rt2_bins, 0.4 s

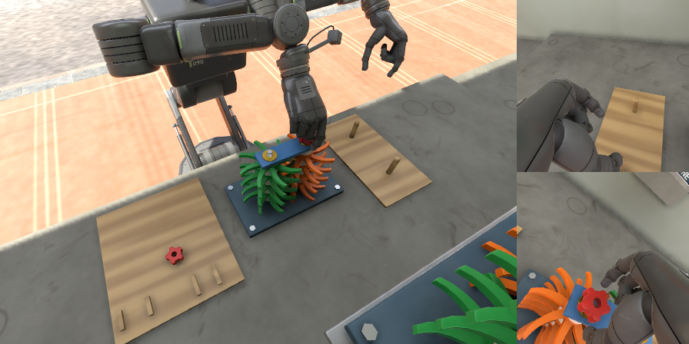R 578 64 200, -1 0 -100, 100 -9 -1, 37, tips 14 12 124, 16 82 125, 6 44 69, -10 41 60, -22 40 54. L 486 352 234, 29 -41 -87, -81 -58 0, 33, tips 15 -14 124, 15 -80 125, 7 -43 74, -10 -40 66, -21 -39 60. Base. Camera 905 -223 626, -54 26 -80, 46 89 -1

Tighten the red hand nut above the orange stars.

0 130 129 128 129 127 217 186 128 135 128 127 123 128 128 127 130 128 128 133 129 127 132 128 128 128 128 128 128 168 128 128 128 128 128 128 128 128 128 128 128 128 128 128 128 128 128 128
